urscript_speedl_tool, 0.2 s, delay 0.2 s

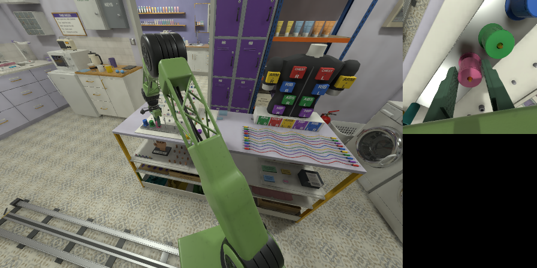R -328 598 831, 0 100 0, -63 0 78, 38. Base. Head -16 40. Camera 1495, 0 64 77, 100 0 0

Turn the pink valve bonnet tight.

speedl(in_tool([0.000, 0.000, 0.000, 0.00, 0.00, 0.00]), a=5)
rq_move(186)
set_base([0.000, 0.000, 0.00])
set_head([0.00, 0.00])
